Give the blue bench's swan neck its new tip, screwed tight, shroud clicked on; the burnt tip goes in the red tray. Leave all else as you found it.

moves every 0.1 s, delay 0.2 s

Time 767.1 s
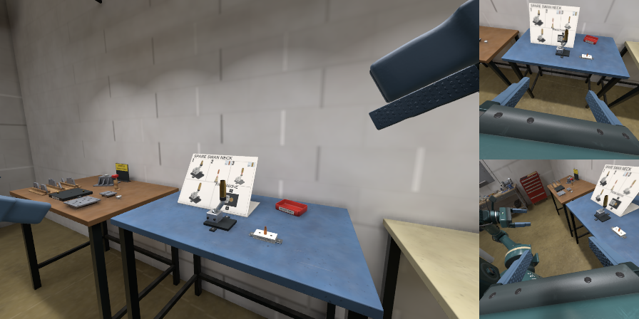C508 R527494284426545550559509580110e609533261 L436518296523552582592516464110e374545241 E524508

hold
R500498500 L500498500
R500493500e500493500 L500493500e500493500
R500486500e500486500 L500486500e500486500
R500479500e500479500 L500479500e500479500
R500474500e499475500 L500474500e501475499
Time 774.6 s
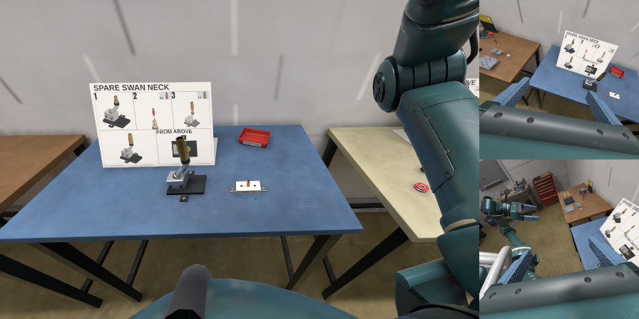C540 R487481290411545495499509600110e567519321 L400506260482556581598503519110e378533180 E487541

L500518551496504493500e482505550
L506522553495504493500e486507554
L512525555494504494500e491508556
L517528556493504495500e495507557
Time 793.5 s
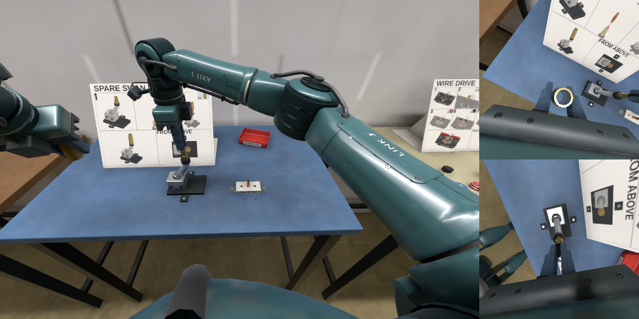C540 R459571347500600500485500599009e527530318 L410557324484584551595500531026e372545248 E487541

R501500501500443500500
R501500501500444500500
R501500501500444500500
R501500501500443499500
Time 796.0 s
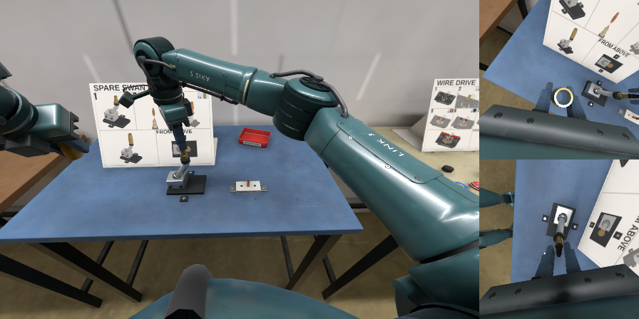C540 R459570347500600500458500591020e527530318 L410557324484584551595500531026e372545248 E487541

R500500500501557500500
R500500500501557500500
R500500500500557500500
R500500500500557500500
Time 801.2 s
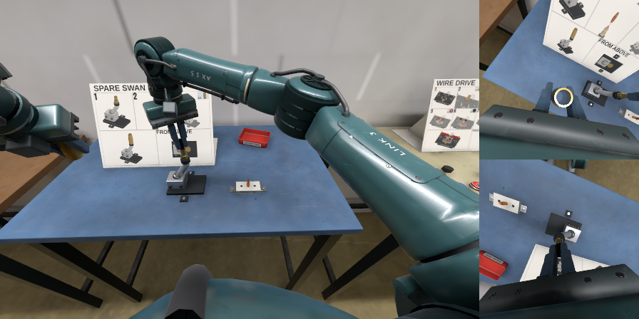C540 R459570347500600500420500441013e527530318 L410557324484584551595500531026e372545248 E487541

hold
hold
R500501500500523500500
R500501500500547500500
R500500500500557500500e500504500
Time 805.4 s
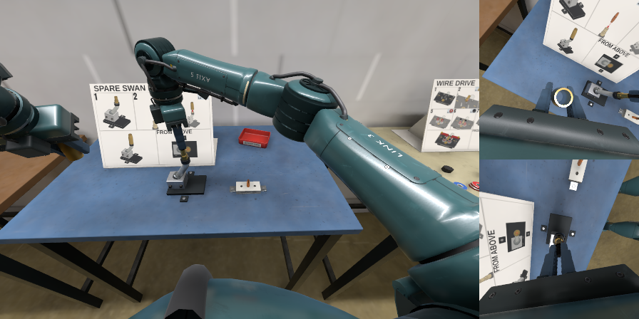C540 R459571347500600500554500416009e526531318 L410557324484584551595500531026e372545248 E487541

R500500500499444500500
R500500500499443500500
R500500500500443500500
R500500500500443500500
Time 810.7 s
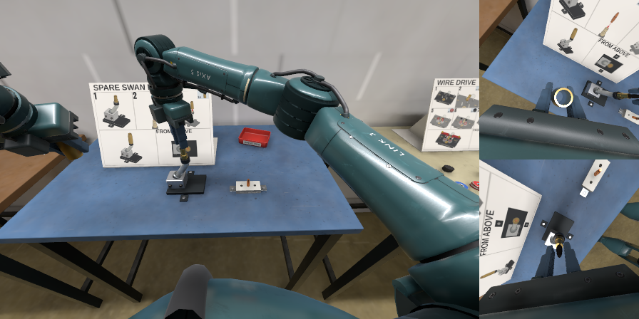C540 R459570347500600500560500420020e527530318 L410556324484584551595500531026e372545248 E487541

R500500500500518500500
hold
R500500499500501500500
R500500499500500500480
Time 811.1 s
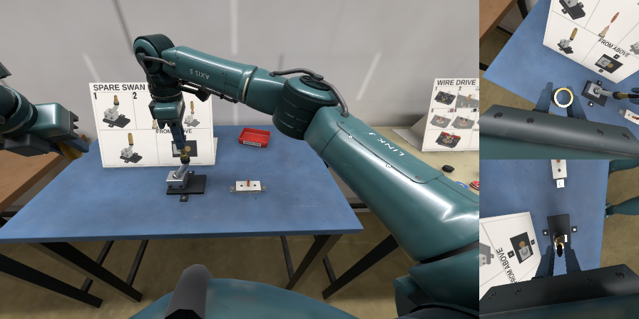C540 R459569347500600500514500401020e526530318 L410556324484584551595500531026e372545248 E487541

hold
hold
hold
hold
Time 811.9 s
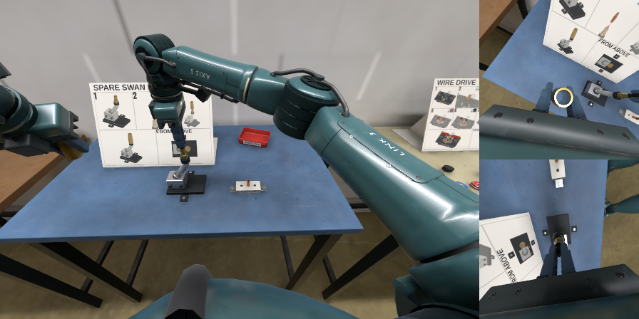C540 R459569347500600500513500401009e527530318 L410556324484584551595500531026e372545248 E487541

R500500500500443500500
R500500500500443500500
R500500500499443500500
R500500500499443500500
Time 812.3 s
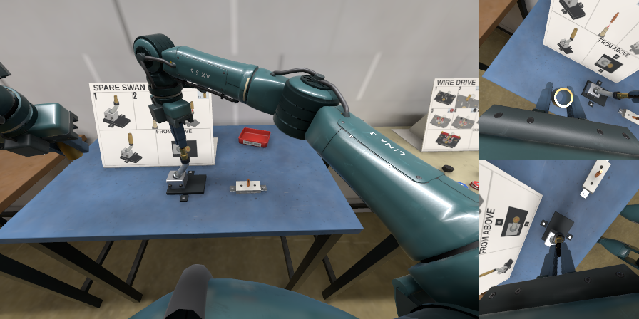C540 R459569347500600500577500436009e527530318 L410556324484584551595500531026e372545248 E487541

R500499500500443500500
R500499500500443500500
R501499500500443500500
R501499500500444500500
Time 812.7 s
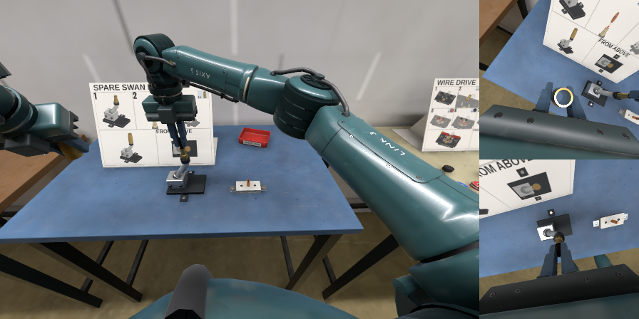C540 R459569347500600500599500514009e527529318 L410556323484584551595500531026e372545248 E487541

R501499500500444500500
R501499500500443500500
R501499500500443500500
R501499500500443500500
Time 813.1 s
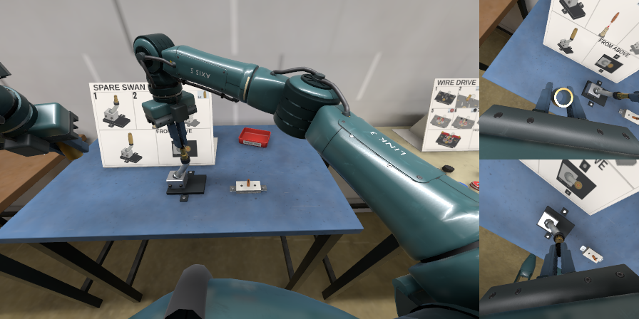C540 R459569347500600500556500583009e527529318 L410556323484584551595500531026e372545248 E487541

R501499501500443500500
R501499501499443499500
R501498501500443499500
R501498501500443500500
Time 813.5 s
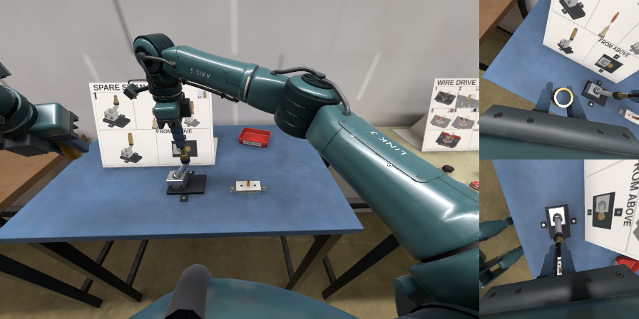C540 R459569347500600500475500597009e527529318 L410556324484584551595500531026e372545248 E487541

R501498501500444500500
R501498501500444500500
R501498501500444500500
R501498501500448500500
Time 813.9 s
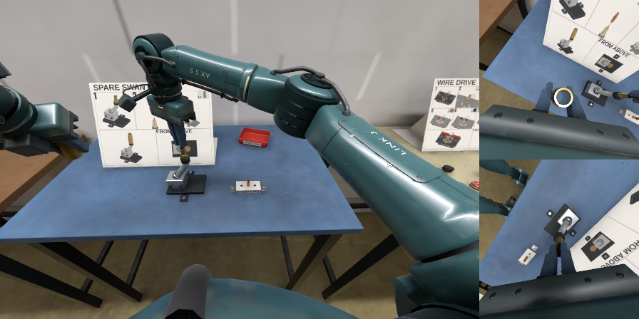C540 R459569347500600500412500547009e527529318 L410556324484584551595500531026e372545248 E487541

R501498501500456500500
R500498501500474500500
R500499501500490500500
R500500500
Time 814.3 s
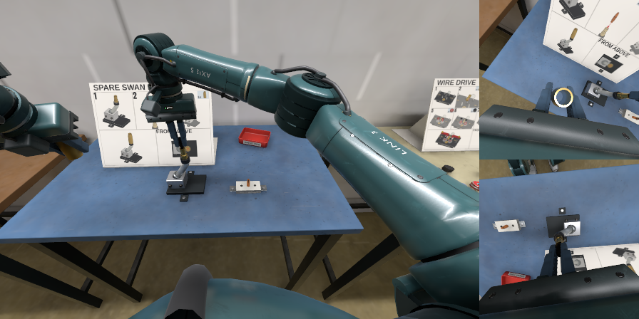C540 R459569347500600500403500474009e527529318 L410556324484584551595500531026e372545248 E487541

hold
hold
R500496500
R500490500
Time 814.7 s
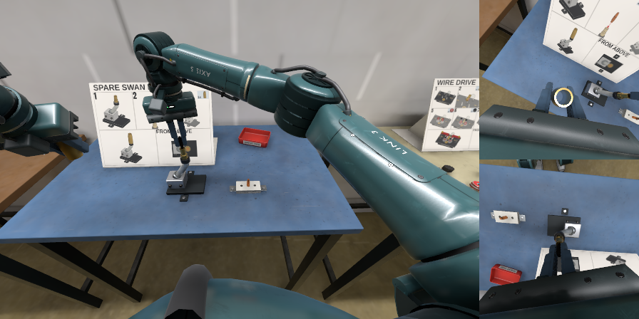C540 R459568347500600500406500466009e527529318 L410556324484584551595500531026e372545248 E487541

R500484500
R501481501500501500500
R505487506501504501500
R509494512502508503500
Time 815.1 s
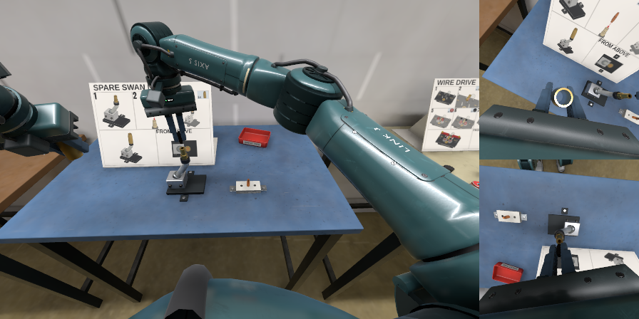C540 R459564347500600500406500466009e526527317 L410556324484584551595500531026e372545248 E487541

R515500519503513506500
R520502524503516508500
R522505527504517508500
R521506527504518508500
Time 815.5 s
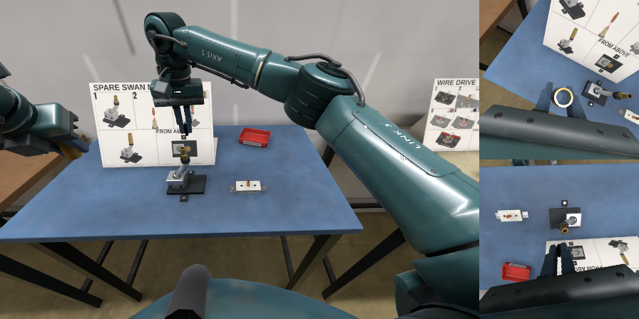C540 R464562354494600504402495480009e531525319 L410556324484584551595499531026e372545248 E487541

R520508527504518508500
R521508527504518508500e526513506
R521510527505518508500
R521511526505517508500
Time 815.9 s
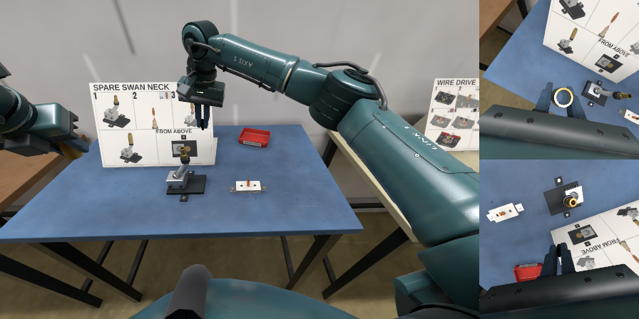C540 R473564365484598513402483505009e544529323 L410557324484584551595499531026e372545248 E487541

R520511526504517508500
R520511526504518508500
R521513526504518508500
R521513526505518508500
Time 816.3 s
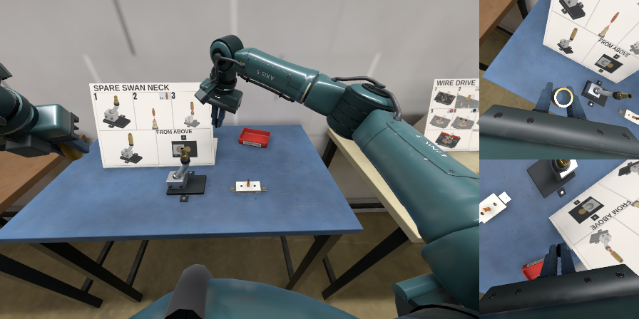C540 R481569377477595523409471529009e554534324 L410557324484584551595500531026e372545248 E487541

R521514526505518508500
R520513526504517508500
R521514525504517508500
R521514526504518508500
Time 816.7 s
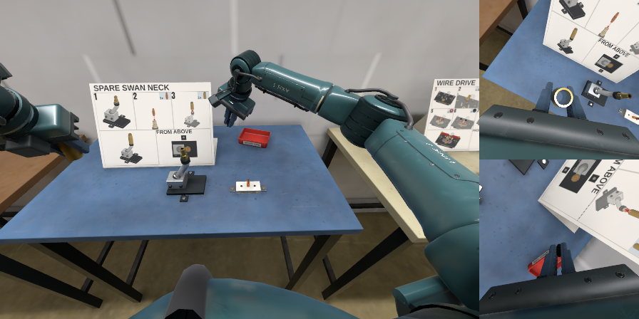C540 R490575388474590536424458549009e563539324 L410557324484584551595500531026e372545248 E487541

R521515525505518508500
R521514525505518508500
R522514525504517508500
R523514525504517508500
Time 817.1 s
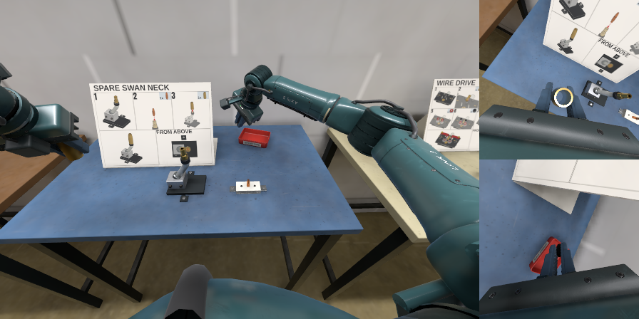C540 R499581399475584548445447564009e568544323 L410557323484584551595500531026e372545248 E487541

R523513524505518508500
R523513524505518508500
R523513523504517507500
R521512521504516507500
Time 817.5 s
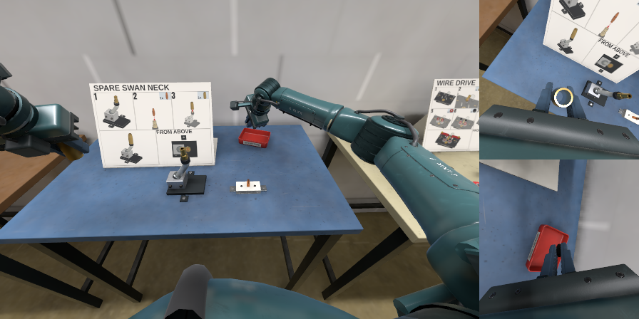C540 R509587410479578559470437572009e571548322 L410557324484584551595500531026e372545248 E487541

R516508516503512505500
R511504510502508503500
R505502505
hold
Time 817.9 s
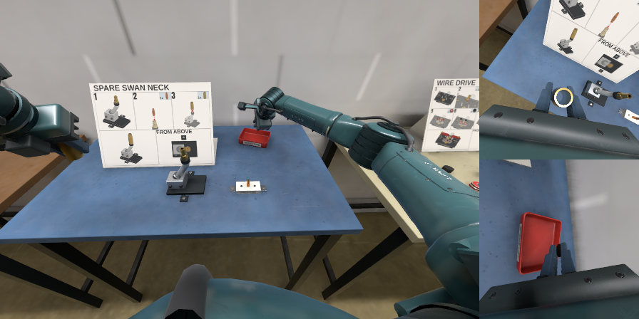C540 R517591418485573566490432573009e571552322 L410557323484584551595500531026e372545248 E487541

R500500500500500500500
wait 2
R500504499
R499508499
R498516498500500501500
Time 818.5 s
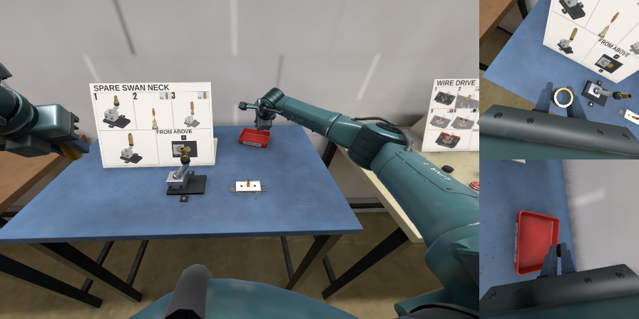C540 R517592419486573567492432573009e570552322 L410557324484584551595500531026e372545248 E487541

R498522498
R498526497
R498525497499500500500
R498519497
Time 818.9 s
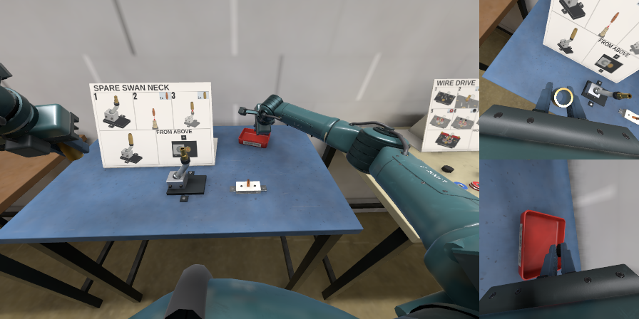C540 R517598418485573567493432573009e570555321 L410557324484584551595500531026e372545248 E487541

R499511499500500500513
R499505500
hold
hold
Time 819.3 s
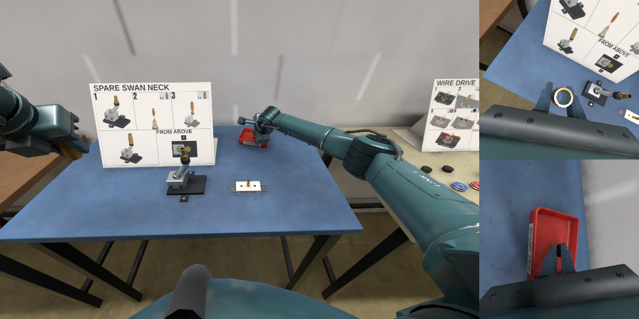C540 R516606417485573566493432573011e569558321 L410557324484584551595500531026e372545248 E487541

hold
hold
hold
hold
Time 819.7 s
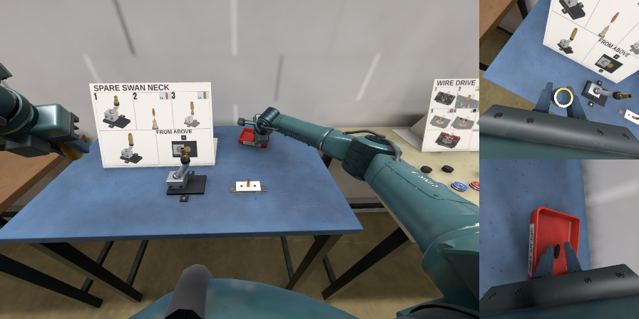C540 R516607417485573566493432573022e569559321 L410557324484584551595500531026e372545248 E487541

R501499499
hold
R501500500
hold
hold
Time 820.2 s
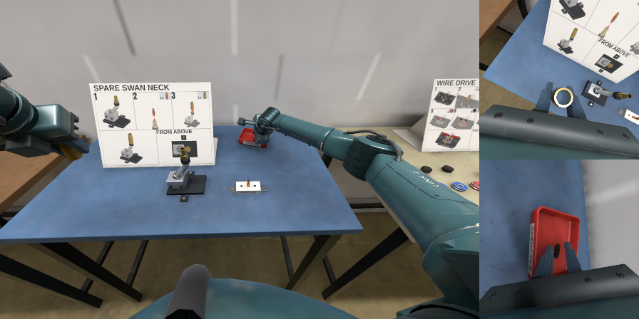C540 R516606417485573566493432573022e569559321 L410557324484584551595500531026e372545248 E487541

hold
hold
hold
hold
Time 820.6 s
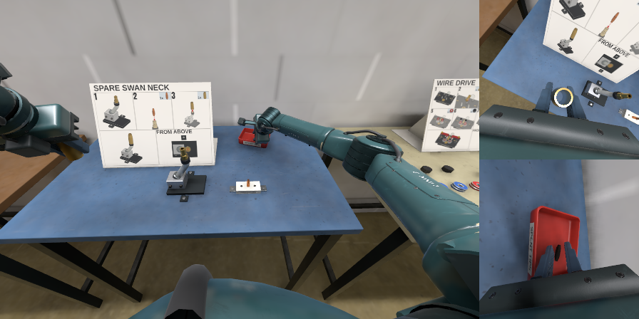C540 R516606417485573566493432573022e569559321 L410557324484584551595500531026e372545248 E487541

hold
R500492500
R500483500500500500508
R500472499500499500500
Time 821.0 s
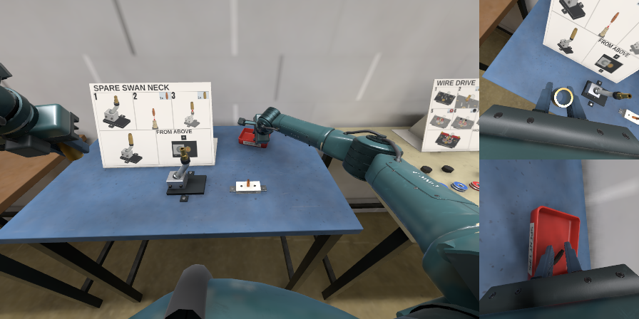C540 R516606417485573566493432573022e569559321 L410557324484584551595500531026e372545248 E487541

R499467495499497499500
R498474488497493497500
R497486481496489495500
R496496475495486493500
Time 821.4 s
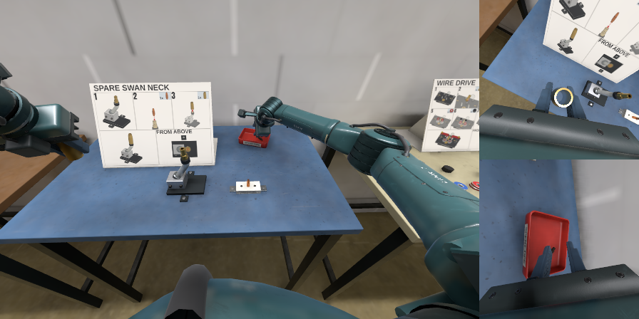C540 R516596416484574566491433573030e572554321 L410557324484584551595500531026e372545248 E487541

R495498471495484493500
R495500469494483492500
R495500469494483492500
R494500469494483492500
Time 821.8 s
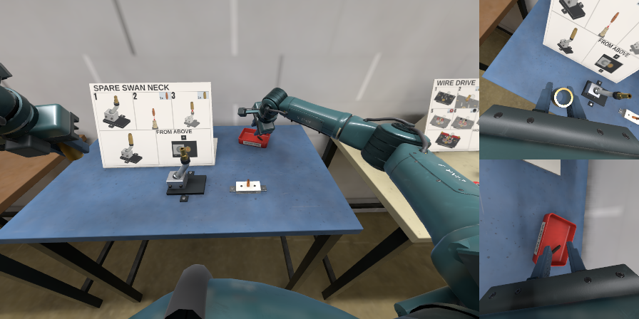C540 R515592406479579557471439574030e578551320 L410557324484584551595500531026e372545248 E487541

R495500470494483492500
R495500470494483492500
R496500469494483492500
R496500469493483492500
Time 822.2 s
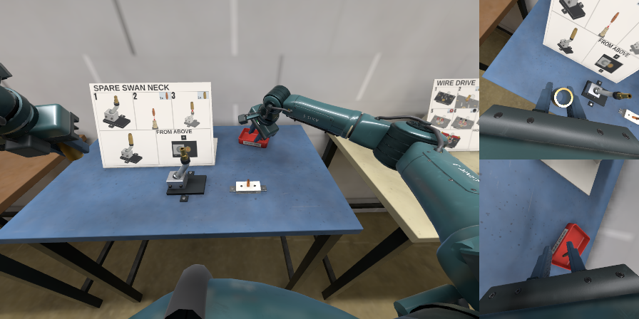C540 R512592393476586545446450568030e582549319 L410557324484584551595500531026e372545248 E487541

R496501469493483492500
R496501469494483492500
R496501469494483492500
R497501469494484492500
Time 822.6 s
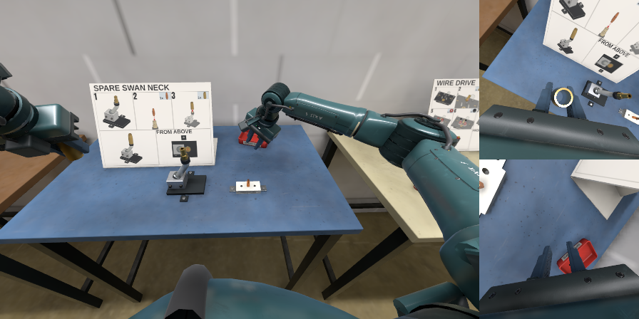C540 R511592380477592531425463555030e584548319 L410557324484584551595500531026e372545248 E487541

R497501469494483492500
R497501470494483492500
R497502470494483492500
R497503469494483492500
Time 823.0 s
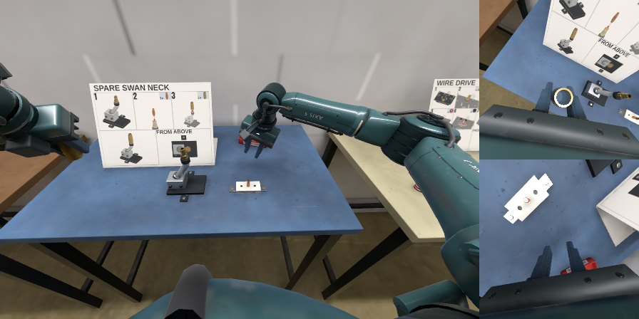C540 R509593366483597519410477536030e584546319 L410557324484584551595500531026e372545248 E487541

R497503469494483492500
R498503470494484492500
R499503473494485492500
R499503480496489494500
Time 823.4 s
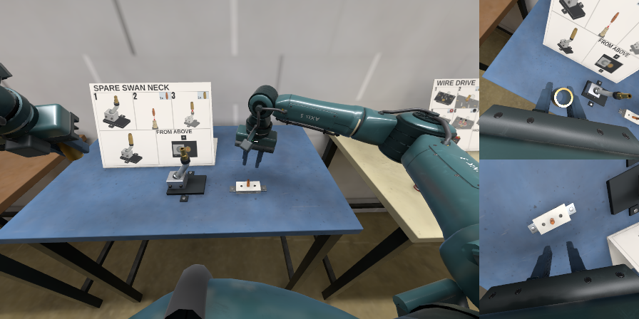C540 R508594353491599507401490514030e582545320 L410557324484584551595500531026e372545248 E487541

R499502488497493497500
R500501494
hold
R500500500500500500500
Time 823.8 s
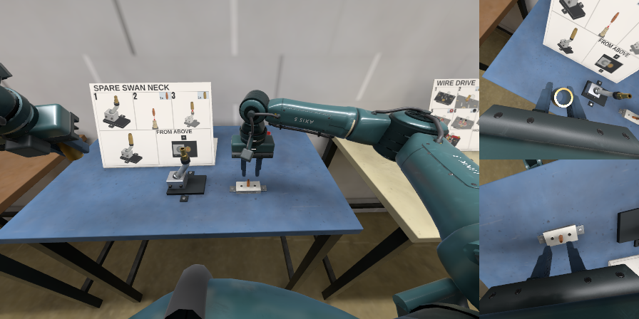C540 R508595344499600501400499497030e579545320 L410557324484584551595500531026e372545248 E487541

hold
R500500500500500500492
R500503500
R499506500
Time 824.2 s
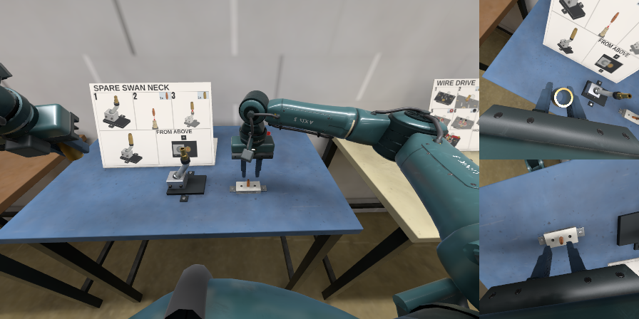C540 R508595344499600500400499496029e579545320 L410557324484584551595500531026e372545248 E487541

R499512501500500499500
R498518501
R498520501
R498519501
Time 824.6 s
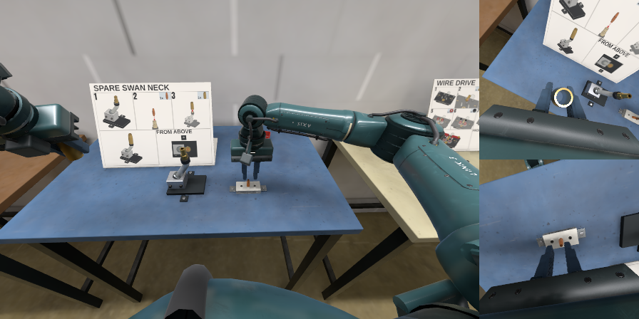C540 R508599344500600500400500496022e579546320 L410557324484584551595500531026e372545248 E487541

R498515501
R499509501501499500500
R500504500
R500501499500500500500
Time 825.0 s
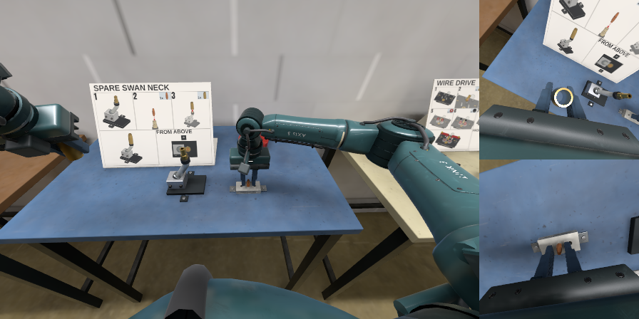C540 R507606345500600500400500496022e578550320 L410557323484584551595500531026e372545248 E487541

hold
R500500500500500500478
hold
hold
hold
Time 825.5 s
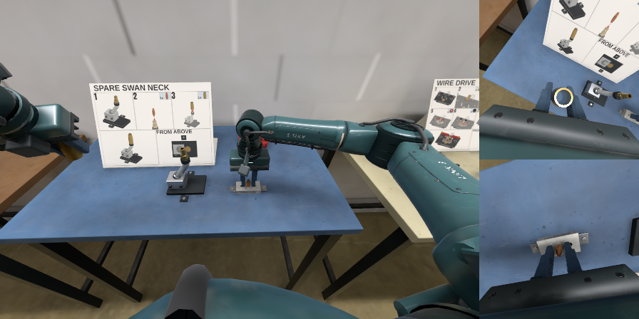C540 R507607344500600500400500496019e578550320 L410557324484584551595500531026e372545248 E487541

hold
hold
R500494500
R500487500
R499480500
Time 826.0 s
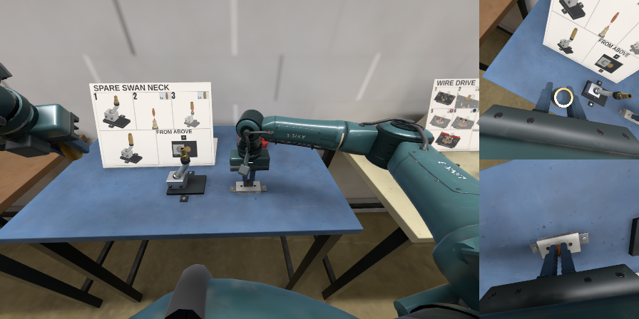C540 R507607344500600500400500496009e578550320 L410557324484584551595500531026e372545248 E487541

R496476501
R486473502
R476473503
R468469503
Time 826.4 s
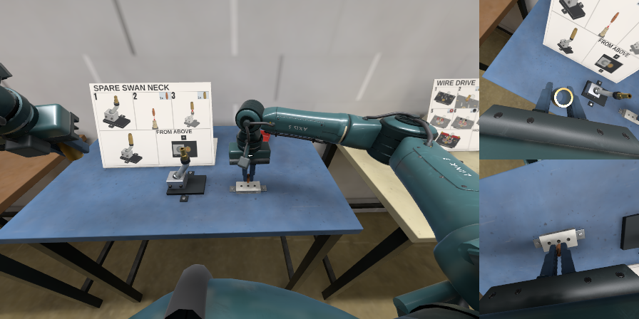C540 R506599345500600500400500496009e577547321 L410557324484584551595500531026e372545248 E487541

R462463504
R459461503
R458462503
R457463503
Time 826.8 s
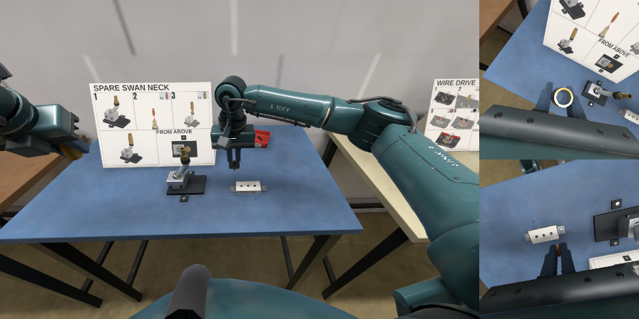C540 R493586346500600500400500496009e564540324 L410557324483584551595500531026e372545248 E487541

R456466503
R454472502
R455479502501500500500
R464489502
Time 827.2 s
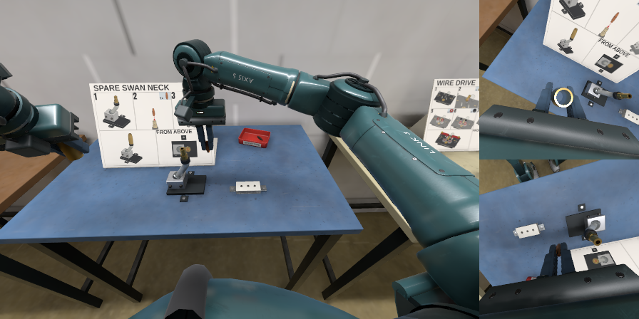C540 R475570347501600500400501496009e544531323 L410557324483584551595500531026e372545248 E487541

R477496501
R489500501
hold
hold
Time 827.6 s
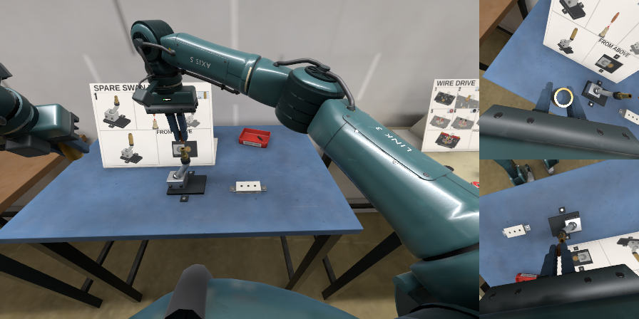C540 R460564347501600500400501496009e526526317 L410557324484584551595500531026e372545248 E487541

hold
R501502501
R501505501
R501509501
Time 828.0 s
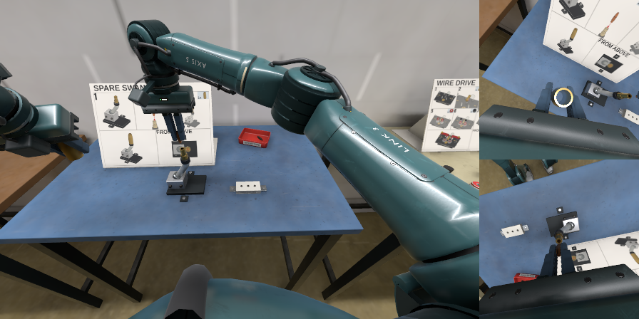C540 R459564347501600500400501496009e525526317 L410557324484584551595500531026e372545248 E487541

R500512500500501501500
R500511500
R500508500
R500505501
